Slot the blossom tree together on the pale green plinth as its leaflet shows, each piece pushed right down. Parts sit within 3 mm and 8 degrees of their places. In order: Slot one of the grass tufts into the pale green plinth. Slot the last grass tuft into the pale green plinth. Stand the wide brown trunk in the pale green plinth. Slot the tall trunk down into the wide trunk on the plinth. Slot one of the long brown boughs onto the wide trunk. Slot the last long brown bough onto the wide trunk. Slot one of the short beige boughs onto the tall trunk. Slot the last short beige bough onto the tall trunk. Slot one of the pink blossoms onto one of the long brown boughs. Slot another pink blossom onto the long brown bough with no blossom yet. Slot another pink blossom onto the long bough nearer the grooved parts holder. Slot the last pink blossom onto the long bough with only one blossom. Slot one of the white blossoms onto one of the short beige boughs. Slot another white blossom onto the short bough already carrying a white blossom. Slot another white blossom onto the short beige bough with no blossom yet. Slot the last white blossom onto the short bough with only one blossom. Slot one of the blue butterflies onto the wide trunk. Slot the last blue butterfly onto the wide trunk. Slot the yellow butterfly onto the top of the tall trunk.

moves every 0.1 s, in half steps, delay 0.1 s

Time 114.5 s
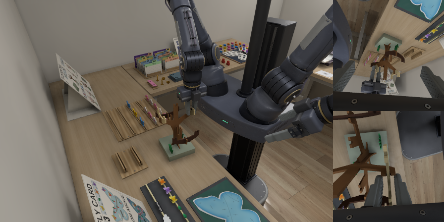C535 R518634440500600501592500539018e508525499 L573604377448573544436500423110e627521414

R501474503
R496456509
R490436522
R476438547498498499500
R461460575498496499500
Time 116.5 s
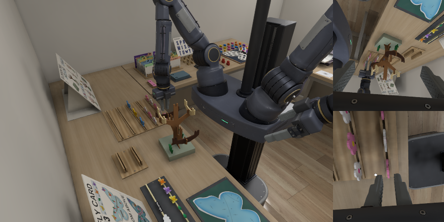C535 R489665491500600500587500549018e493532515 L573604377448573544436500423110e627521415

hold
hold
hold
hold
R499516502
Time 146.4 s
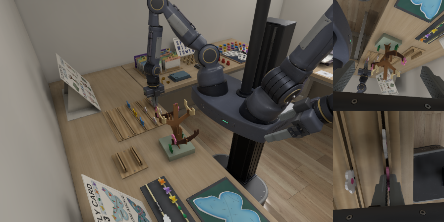C535 R474674517500600500587500549004e487540530 L573604377448573544436500423110e627521414

R502492501
R502484501
R503466499
R504450498
R508426488500502500500
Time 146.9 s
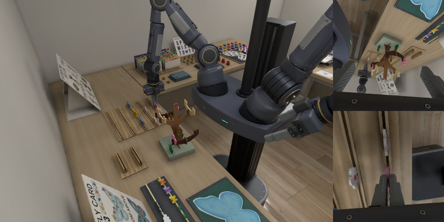C535 R475668516500600500587500549003e493535533 L573604378448573544436500423110e627521414

R514410475
R523404458500502500500
R530408443499504497500
R535416432
R538424424498502499500
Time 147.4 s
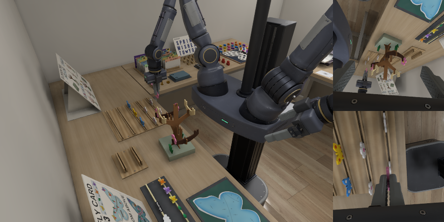C535 R480645505500600500588500547003e514523537 L573604377448573544436500423110e627521414

R542434418500504500500
R544442414
R545446410
R546454408498504499500
R548458405
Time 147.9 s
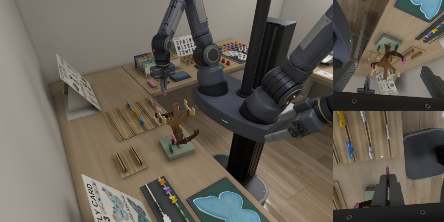C535 R492629482499600500590500544003e520521536 L573604377448573544436500423110e627521414

R549462403498504499500
R550468401
R550474401498504499500
R549478403
R550482401500504500500e458514425
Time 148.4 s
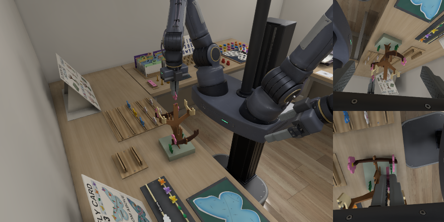C535 R504621456500600500591500541003e511522523 L573604377448573544436500423110e627521415

R551488400
R551496400498502499500
R550506401498502499500
R550516406498504499500
R542532418
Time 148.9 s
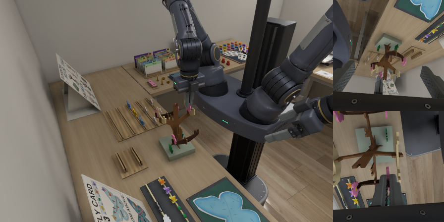C535 R518621430500600501592499539003e505528498 L573604377448573544436500423110e627521415

R535546432499502502500
R521546461
R510536485
R503520499498500499500
hold
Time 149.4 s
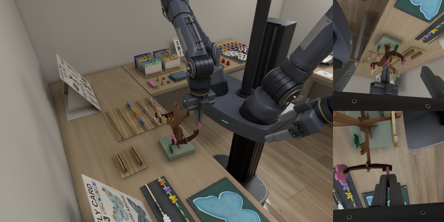C535 R523631420500600500593500538003e504533484 L573604377448573544436500423110e627521415

hold
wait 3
R499498504
hold
hold
hold
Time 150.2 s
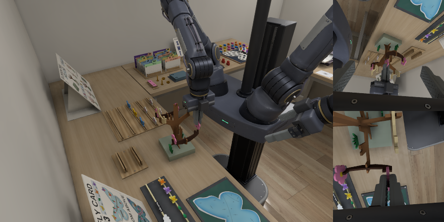C535 R523631420500600500593500538003e504533485 L573604377448573544436500423110e627521415

R494498501503500492500
R490500501504498486500
R492506502503500488500
R498512503
R505514503500500500500
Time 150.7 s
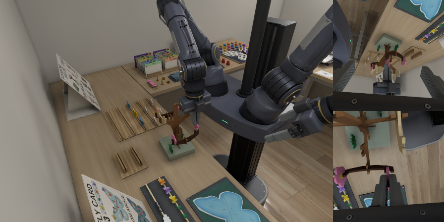C535 R521633420507600502592492538003e501535484 L573604377448573544436500423110e627521415

R505516503
R503520502498500503500
R502524504497500508500
R504524505496500509500
R506522506496500509500
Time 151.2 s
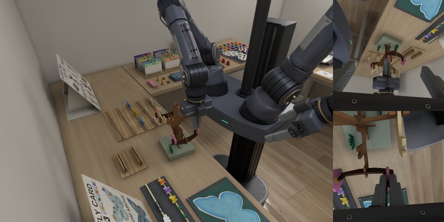C535 R522638420503600501592497538003e502536481 L573604377448573544436500423110e627521415

hold
R501502503
hold
hold
hold
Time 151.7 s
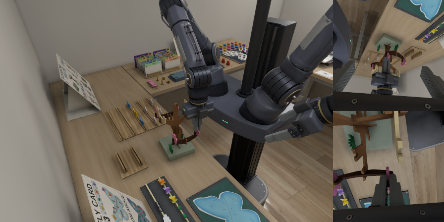C535 R522640420500600500592500538003e503535481 L573604377448573544436500423110e627521415

R501500503500500500515
hold
R501498503
hold
hold
R501488503
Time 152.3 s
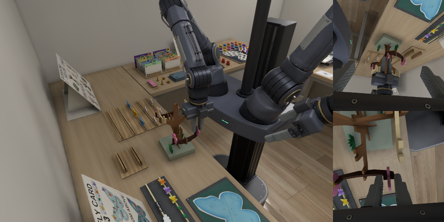C535 R522640420500600500592499538018e503535481 L573604377448573544436500423110e627521415

R501470503
R497444508
R492420516
R477412535500498500500
R461418556500496500500
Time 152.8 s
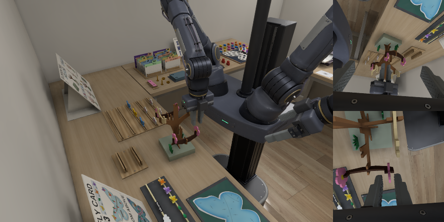C535 R521627422500600500592500538018e505530491 L573604377448573544436500423110e627521415

R446438575500496500500
R440460585500496500500
R436482590
R435496591500498500500
R434512593500496500500
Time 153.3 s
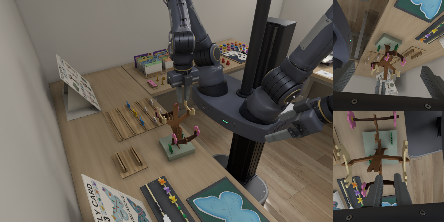C535 R506615442500600500591500541018e507524516 L573604377448573544436500423110e627521414

R434524593502496501500
R437536588502496501500
R440546585
R443558580500496500500
R446568575500496500500
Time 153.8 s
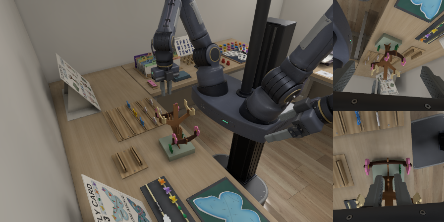C535 R489624465500600500590500544018e510524528 L573604377448573544436500423110e627521414

R452578566499496502500
R459584559501496503500
R467592550
R473600542500498500500
R480598530500498500500
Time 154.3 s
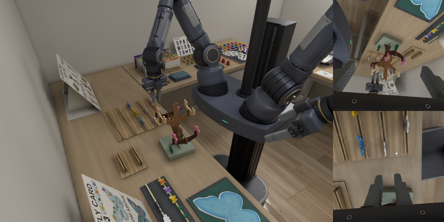C535 R478647480500600500588500547018e498530526 L573604377448573544436500423110e627521415

R487594520499496502500e433548471
R493576510
R499554504
R502526501
R502508501
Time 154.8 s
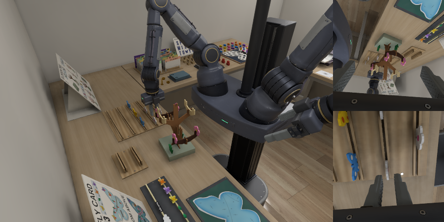C535 R475667484500600499587500549018e486539519 L573604377448573544436500423110e627521415

hold
hold
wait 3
R501500498
hold
hold
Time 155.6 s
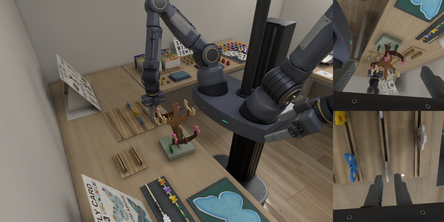C535 R475667483500600499587500549018e485540518 L573604377448573544436500423110e627521414

hold
R498514503
R497528505503500499500
R498532503
R499526502
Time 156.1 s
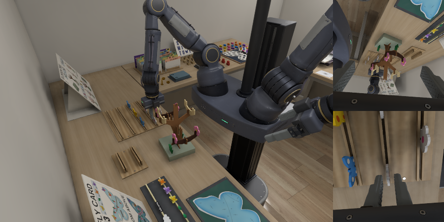C535 R475672483500600501587499549018e482543515 L573604377448573544436500423110e627521415

R502516501
hold
hold
R501498503500500500481
hold
hold
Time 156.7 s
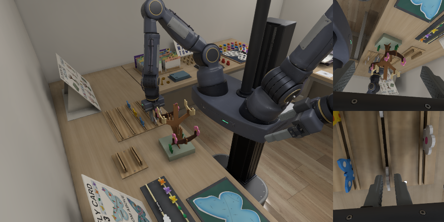C535 R475674484500600501587499549018e481544514 L573604377448573544436500423110e627521415

hold
hold
hold
R502498501
R502492501
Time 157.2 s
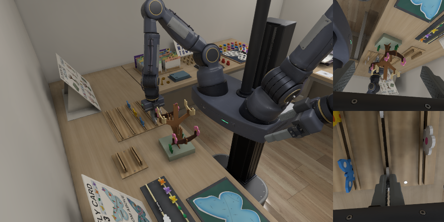C535 R474674484500600501587499549003e481544514 L573604377448573544436500423110e627521415

R502484501
R502470501500502500500
R500456500500506500500
R502446497499518502500
R504440493500530500500
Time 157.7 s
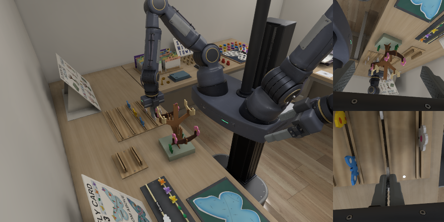C535 R474665483500600500590500544003e487538519 L573604377448573544436500423110e627521415

R505442489500536500500
R503442485500538500500
R504446483500538500500
R506448480500538500500
R507452478500536500500
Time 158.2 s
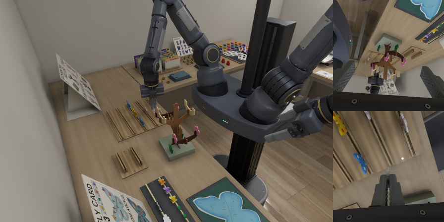C535 R475651479500600500599500511003e497530522 L573604377448573544436500423110e627521414

R505454477500536500500
R505454474500536500500
R508456474500538500500
R507456471500538500500
R508458469498538499500
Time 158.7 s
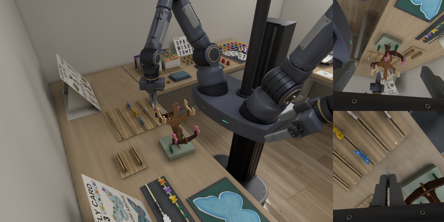C535 R477639472500600501597501477003e503526522 L573604377448573544436500423110e627521414

R508460469498536499500
R506460468500536500500
R508462467500538500500
R510462463500538500500
R510466463500536500500
